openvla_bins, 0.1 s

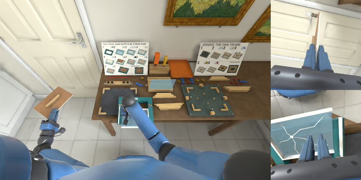R -46 189 818, -4 57 82, -100 -2 -4, 14. L -502 133 732, -9 -82 57, 0 57 82, 10. Base. Head 0 55. Camera 858, 0 -57 -82

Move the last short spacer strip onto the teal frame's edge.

145 128 128 126 127 128 37 128 128 128 128 128 128 0 128 128 128 128 128
